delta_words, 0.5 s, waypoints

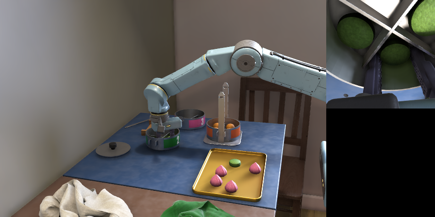R -31 538 1215, 1 100 -3, 96 0 27, 37. Camera 566, -1 32 95, 100 4 0

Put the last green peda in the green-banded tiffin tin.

R up 3 tipaway 0 open 3
